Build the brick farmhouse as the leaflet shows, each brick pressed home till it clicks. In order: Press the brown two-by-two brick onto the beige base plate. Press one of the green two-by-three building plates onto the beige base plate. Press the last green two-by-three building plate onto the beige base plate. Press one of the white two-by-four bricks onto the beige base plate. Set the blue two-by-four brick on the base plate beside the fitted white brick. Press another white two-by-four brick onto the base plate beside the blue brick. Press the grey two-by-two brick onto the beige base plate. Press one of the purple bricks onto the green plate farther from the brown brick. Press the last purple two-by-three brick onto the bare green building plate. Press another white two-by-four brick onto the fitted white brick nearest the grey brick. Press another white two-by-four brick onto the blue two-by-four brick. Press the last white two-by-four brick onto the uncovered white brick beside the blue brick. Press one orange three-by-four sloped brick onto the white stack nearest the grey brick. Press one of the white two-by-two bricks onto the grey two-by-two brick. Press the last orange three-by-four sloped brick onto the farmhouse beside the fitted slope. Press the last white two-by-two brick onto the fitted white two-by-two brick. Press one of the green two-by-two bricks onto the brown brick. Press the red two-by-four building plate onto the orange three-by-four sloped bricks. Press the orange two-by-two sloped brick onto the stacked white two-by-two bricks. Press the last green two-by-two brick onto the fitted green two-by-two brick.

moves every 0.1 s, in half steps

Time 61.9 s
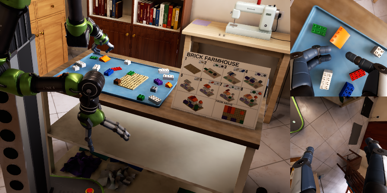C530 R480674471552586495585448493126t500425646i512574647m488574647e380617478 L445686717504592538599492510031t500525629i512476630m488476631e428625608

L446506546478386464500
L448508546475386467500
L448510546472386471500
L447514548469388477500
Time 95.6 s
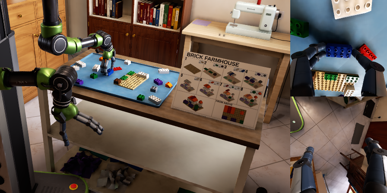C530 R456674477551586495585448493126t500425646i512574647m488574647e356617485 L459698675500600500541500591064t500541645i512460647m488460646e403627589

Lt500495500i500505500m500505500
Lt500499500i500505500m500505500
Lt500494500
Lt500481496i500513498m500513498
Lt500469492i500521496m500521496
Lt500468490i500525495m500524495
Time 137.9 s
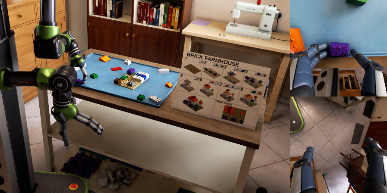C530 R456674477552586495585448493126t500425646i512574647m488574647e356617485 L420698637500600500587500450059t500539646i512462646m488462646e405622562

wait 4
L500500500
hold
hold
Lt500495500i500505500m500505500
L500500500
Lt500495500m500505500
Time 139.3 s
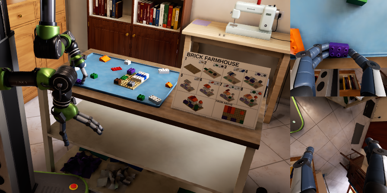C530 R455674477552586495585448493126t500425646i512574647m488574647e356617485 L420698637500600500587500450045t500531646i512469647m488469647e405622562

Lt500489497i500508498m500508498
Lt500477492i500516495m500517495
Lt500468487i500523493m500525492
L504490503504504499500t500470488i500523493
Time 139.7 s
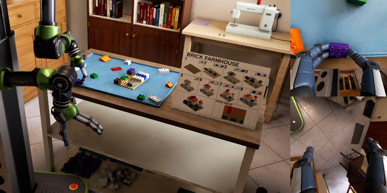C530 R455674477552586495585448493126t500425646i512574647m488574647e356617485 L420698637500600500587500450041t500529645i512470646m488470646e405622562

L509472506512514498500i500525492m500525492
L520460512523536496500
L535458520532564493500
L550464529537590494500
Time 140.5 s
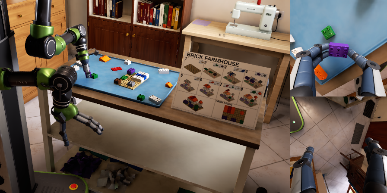C530 R455674477552586495585448493126t500425646i512574647m488574647e356617485 L433689644513596526532521407041t500529644i512470646m488470646e397623564

L567482536536612516500
L565484533535610520500
L565486533535610522500
L564488531534610526500
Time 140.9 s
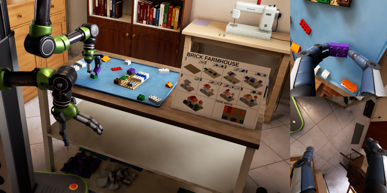C530 R455674477552586495585448493126t500425646i512574647m488574647e356617485 L445686651523591534465540416041t500528644i512470646m488470646e394625572

L564488531534610528500
L562488529535608532500
L562488527535608534500
L561490524535608536500
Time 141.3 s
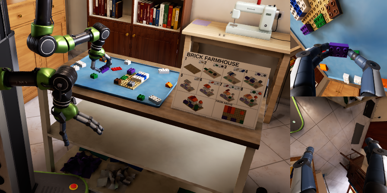C530 R456674477552586495585448493126t500425646i512574647m488574647e356617485 L455684655529589536419542460041t500528644i512470646m488470646e393626579

L559490522532608538500
L556492519532608540500
L556492519530606539500
L552492517530608541500
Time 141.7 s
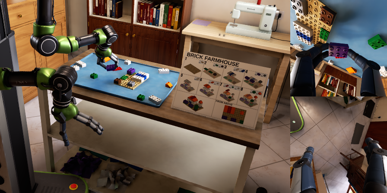C530 R456674477551586495585448493126t500425646i512574647m488574647e356617485 L464683658531589534405525520041t500528644i512470646m488470646e395627584

L550494514528608541500
L549494512525608543500
L549496510521608542500
L547496508517608541500
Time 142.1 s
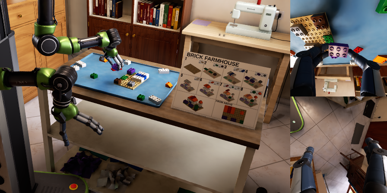C530 R456674477551586495585448493126t500425646i512574647m488574647e356617485 L472683660528592528431499572041t500528644i512470646m488470646e395627586

L544498505515610543500
L540502503511610542500
L538504502507610542500
L536506502499610540500
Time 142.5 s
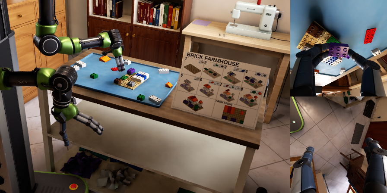C530 R456674477551586495585448493126t500425646i512574647m488574647e356617485 L479683660520596518485485598041t500528644i512470646m488470646e397627587

L536508500493610541500
L530514501486598538500
L524520500482580536500
L516520503481554527500
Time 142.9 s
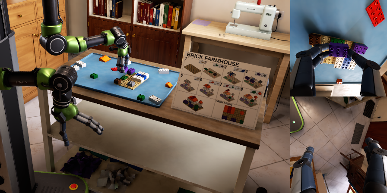C530 R456674477551586495585448493126t500425646i512574647m488574647e356617485 L483686660505600504538495592041t500528644i512470646m488470646e403627591

hold
L502506500493514507500
hold
hold
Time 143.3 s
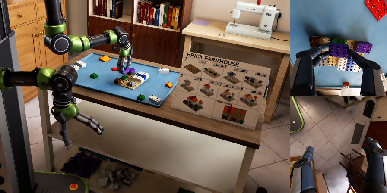C530 R456674477551586495585448493126t500425646i512574647m488574647e356617485 L484687660500600499546501589041t500528644i512470646m488470646e407627593

hold
hold
R500502500
R498508500e500510500 Le500510500
R498516500e500518500 Le500518500
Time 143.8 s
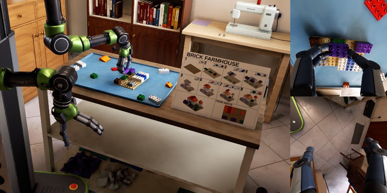C530 R456675477551586495585448493126t500425646i512574647m488574647e356617485 L484687660500600499546501589041t500528644i512470646m488470646e407628593

R498526500e500526500 L498498498e500528500
R498532500e500534500 L500496498e500534500
R498538500e500540500 Le502540500
R500544498e500546500 Le502546502
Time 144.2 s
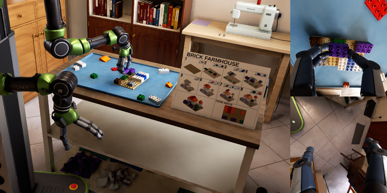C530 R456680477551586495585448493126t500425646i512574647m488574647e356622485 L484687660500600499546501589041t500528644i512470646m488470646e407632593

R500550498e500552500 Le504550503
R500554498e500554500 Le504554503
R498556500e500556500 L498498500t500472490m500526491e505556505
R498556500e500556500 Le507556505
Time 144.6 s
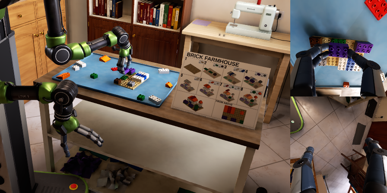C530 R456689477551586495585448493126t500425646i512574647m488574647e356630485 L484687660500600499546501589041t500529644i512470646m488470646e407641594

R498556500e500556500 Le509556506
R498556500e500556500 Le509556508
R498552500e500556500 Le511556508
R498548500e500552500 Le511552508
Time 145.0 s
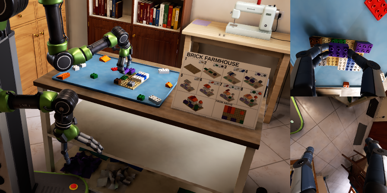C530 R456698477551586495585448493126t500425646i512574647m488574647e356639485 L484687660500600499546501589041t500529644i512470646m488470646e408649595

R500542500e500546500 L498500500e511544508
R500536500e500538500 Le509536508
R500528500e500530500 Le507528505
R498522500e500520500
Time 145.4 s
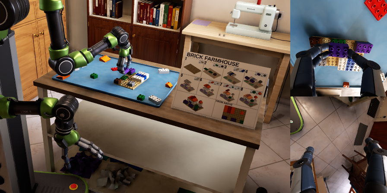C530 R456703477552586495585448493126t500425646i512574647m488574647e356646485 L484687660500600499546501589041t500529644i512470646m488470646e410656596

hold
hold
hold
hold
L498516498500500502500
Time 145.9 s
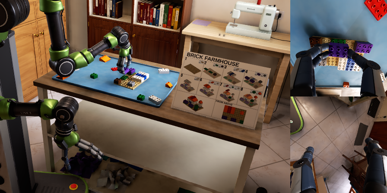C530 R456704477551586495585448493126t500425646i512574647m488574647e356647485 L484687660500600499546501589041t500529644i512470646m488470646e410657596

L498528498497500504500
L497528495
hold
L498506498
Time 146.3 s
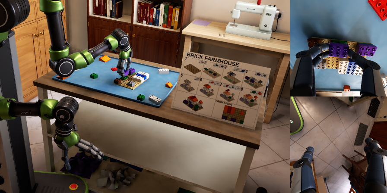C530 R456705477551586495585448493126t500425646i512574647m488574647e356647485 L484691660498600498546502589041t500529644i512470646m488470646e410657596

hold
hold
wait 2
L498508502500500498500
L498516502
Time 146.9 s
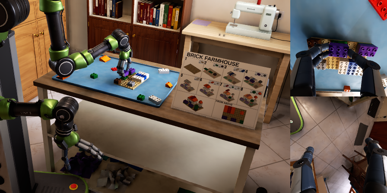C530 R456705477551586495585448493126t500425646i512574647m488574647e356647485 L484691660498600498546502589041t500529644i512470646m488470646e410657596

L498520500
L496516497500500498500
L496510499
L496506501
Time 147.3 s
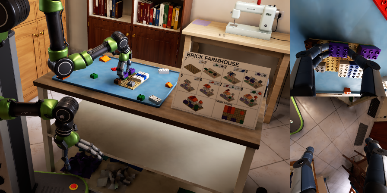C530 R456705477551586495585448493126t500425646i512574647m488574647e356647485 L484694660499600498546502589041t500529644i512470646m488470646e409657595

L499502504
L505502505
L506502501
L507502495
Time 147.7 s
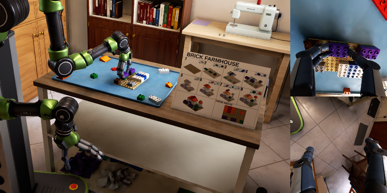C530 R455705477552586495585448493126t500425646i512574647m488574647e356647485 L484694660499600498546502589041t500529644i512471646m488470646e409657595

L503502492
L497502491
L494502499
L493502505
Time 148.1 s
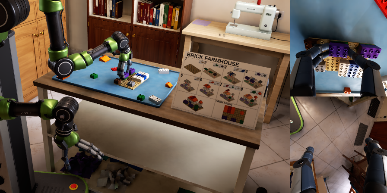C530 R456705477551586495585448493126t500425646i512574647m488574647e356647485 L484694659499600498546502589041t500529644i512471646m488471646e409657595

L495504505
L498506502
L500510500
L500518500
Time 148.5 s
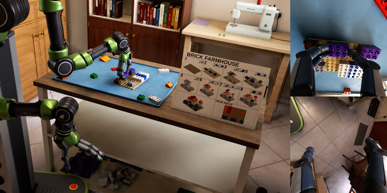C530 R455705477552586495585448493126t500425646i512574647m488574647e356647485 L484694660500600498546502589041t500529644i512471646m488470646e409657595

L500526500
L500530500
L500528500
Lt500471488i500524493m500524493
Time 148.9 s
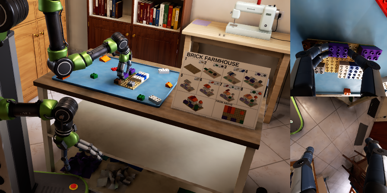C530 R455705477552586496585448492126t500425646i512574647m488574647e356647485 L484695660500600499546501589041t500528644i512470646m488470646e409657595

hold
hold
L498514500
L498504500
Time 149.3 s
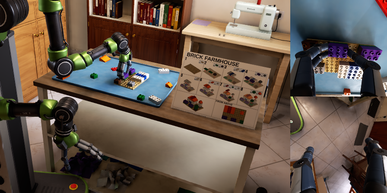C530 R455705477552586496585448493126t500425646i512574647m488574647e356647485 L484696660500600498546502589041t500528644i512470646m488470646e409657595

hold
L498504500
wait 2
L498502500t500478493i500519496m500519496
L498498500t500492498i500507499m500507499
L498496500t500501500i500499500m500499500
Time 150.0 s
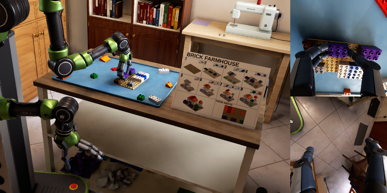C530 R456705477551586495585448493126t500425646i512574647m488574647e356647485 L484695660499600498546502589042t500529644i512469646m488469646e409657595

L498490500t500502500i500498500m500498500
L500470500t500503500i500497500m500497500
L503446494500502498500t500503500i500496500m500496500
L524432465500508498500t500503500i500497500m500497500
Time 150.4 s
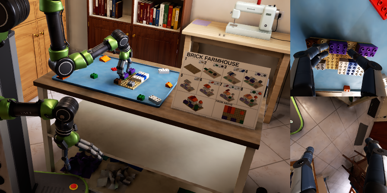C530 R456704477551586495585448493126t500425646i512574647m488574647e356647485 L484690660500600498547502588049t500532644i512466646m488466646e409657595

L546434433500512498500t500504500
L569448404502518500500t500504501
L580462388502520500500
L585476378500520500500t500502501
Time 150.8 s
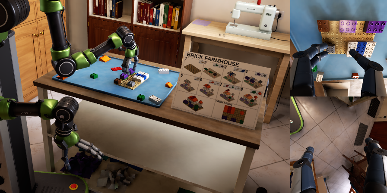C530 R456705477551586495585448493126t500425646i512574647m488574647e356647485 L494682645500600500555501584054t500536645i512465646m488465646e412657596

L586486374500520498500t500501501i500499501
L588494375500520498500
L588500375500520498500
L588504375500518500500
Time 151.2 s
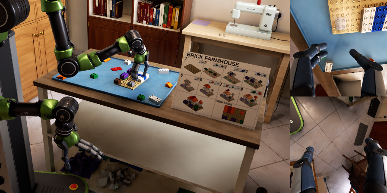C530 R456705477551586495585448493126t500425646i512574647m488574647e356647485 L508681626500600500563500577056t500537646i512463647m488465646e417657595

L588510375500516500500
L585518376500514500500
L583526382500514498500
L567536402
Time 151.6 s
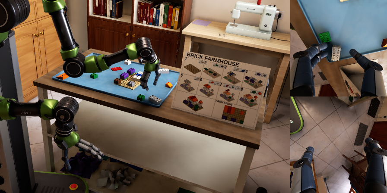C530 R456705477551586495585448493126t500425646i512574647m488574647e356647485 L522685606500600501569500572056t500537646i512464647m488464646e426655593

L551540427498508498500
L527532458
L512518480
hold
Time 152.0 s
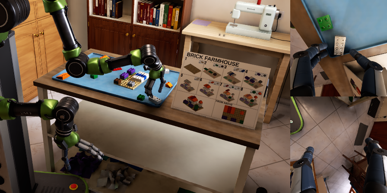C530 R456705477551586495585448493126t500425646i512574647m488574647e356647485 L527689599500600500571500570056t500537646i512464647m488464646e430654591

L500502498
hold
hold
L502518500t500495500i500505500m500505501
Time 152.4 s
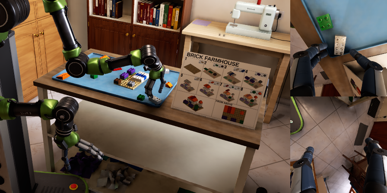C530 R456705477551586495585448493126t500425646i512574647m488574647e356647485 L527690599500600500571500570056t500537646i512464647m488464646e430654591

L504534501
L504546501t500495500i500505500
L502542502t500496499i500503499m500502499
L500528502500498500500t500491498i500508498m500507498
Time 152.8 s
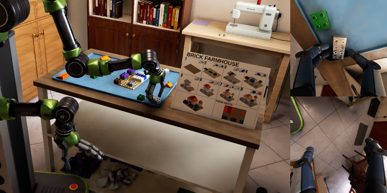C530 R456705477551586495585448493126t500425646i512574647m488574647e356647485 L528696599500600500571500570045t500531645i512469647m488470646e430654591

Lt500499500i500502500m500501500
L498504500
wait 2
Lt500496500i500504500m500504500
Lt500495500i500505500m500505500
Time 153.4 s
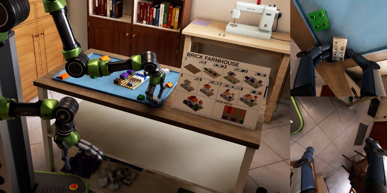C530 R456705477551586495585448493126t500425646i512574647m488574647e356647485 L528698599500600500571500571042t500530645i512471647m488471647e430654591

Li500505500m500505500
Lt500495500i500505500m500505500
Lt500495500i500505500m500505500
Lt500495500i500505500m500505500
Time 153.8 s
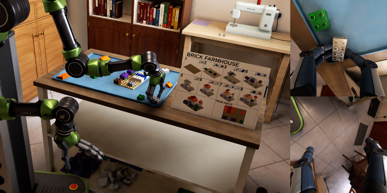C530 R456705477551586495585448493126t500425646i512574647m488574647e356647485 L528698599500600500571500571029t500524646i512477647m488477647e430654591

Lt500499500i500501500m500501500
Lt500489496i500509497m500509497
Lt500478490i500517493m500517493
Lt500470485i500524490m500524490
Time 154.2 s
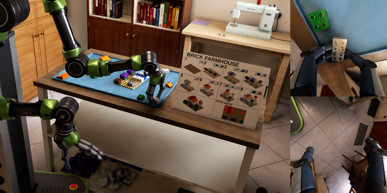C530 R456705477551586495585448493126t500425646i512574647m488574647e356647485 L528698599500600500571500571025t500521644i512479646m488478646e430654591

L498496502
L494476509t500473487
L488456520500498500500i500524490m500524490
L477442551500494500500
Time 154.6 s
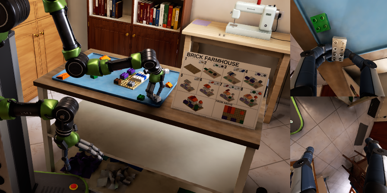C530 R456705477551586495585448493126t500425646i512574647m488574647e356647485 L527694601500600500570500571025t500521644i512479646m488478646e430654591

L464442583498488502500
L453448610498484502500
L445458623498482502500
L444466629498480502500
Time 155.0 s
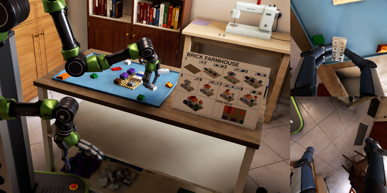C530 R456705477551586495585448493126t500425646i512574647m488574647e356647485 L520686617500600499564501577025t500521644i512479646m488478646e428655594

L444474631498480502500
L442482630497478504500
L442488630499478504500
L442496630499480504500
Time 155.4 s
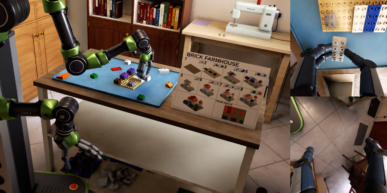C530 R456705477551586495585448493126t500425646i512574647m488574647e356647485 L513683635499600497556503583025t500521644i512479646m488478646e426655599

L444504627500480502500
L455514602500484502500
L465522573500488500500
L479520543
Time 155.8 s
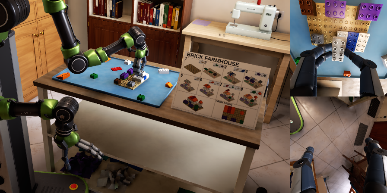C530 R456705478551586495585448493126t500425646i512574647m488574647e356647485 L505686654498600496547505588025t500521644i512479646m488478646e425655602

L488514524502496500500
L494508509
hold
hold
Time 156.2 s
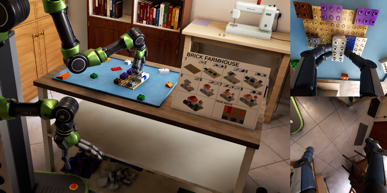C530 R456705477551586495585448493126t500425646i512574647m488574647e356647485 L505687656498600496546504589025t500521644i512479646m488478646e425655603

L498498500
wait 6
L496496497
hold
hold
L498498500
Lt500474488
hold
hold
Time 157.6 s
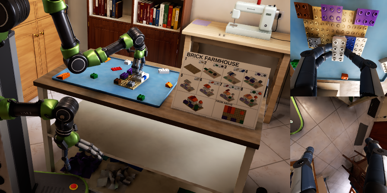C530 R456705477551586495585448493126t500425646i512574647m488574647e356647485 L504687656498600497546504589025t500521644i512479646m488478646e425655603

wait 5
L498510498498500500500
L498518498
L497522495
L495518495
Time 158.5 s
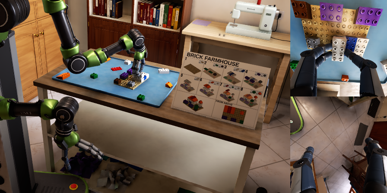C530 R456705477551586495585448493126t500425646i512574647m488574647e356647485 L504690656498600496546505589025t500521644i512479646m488478646e424655603

L494510497
L494506501
L499502504
L503502507
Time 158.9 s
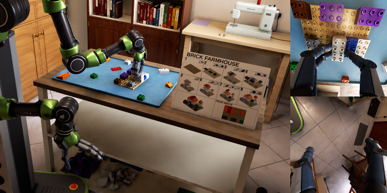C530 R456705477551586495585448493126t500425646i512574647m488574647e356647485 L504690656498600496546505589025t500521644i512478646m488478646e424655602

L506502501
L505502495
L502500490
L499500492
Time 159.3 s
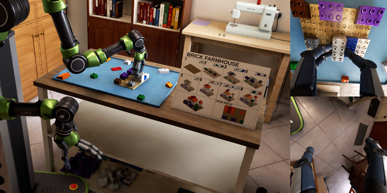C530 R456705478551586495585448493126t500425646i512574647m488574647e356647485 L505691655498600496546505589025t500521644i512479646m488479646e424655603

L494500497
L493500503
hold
L498504502
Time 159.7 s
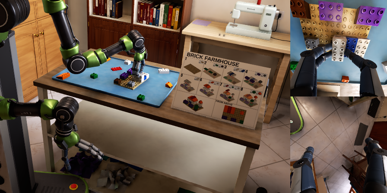C530 R456705477551586495585448493126t500425646i512574647m488574647e356647485 L504691655498600496546505588025t500521644i512479646m488478646e424655602

L498510500
L498520500
L498528500
L498534500t500475489i500525490m500525490
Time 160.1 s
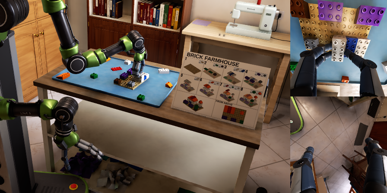C530 R455705477552586495585448493126t500425646i512574647m488574647e356647485 L505691656498600496546504589025t500520644i512478646m488478646e424655602

L498534500t500473487i500524491m500524491
hold
hold
L498524500
L498514500
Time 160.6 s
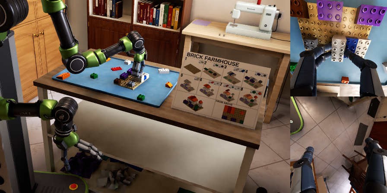C530 R455705477552586496585448492126t500425646i512574647m488574647e356647485 L505692656498600496546504589025t500520643i512478646m488478646e424655602

L498504500
L498502500
hold
hold
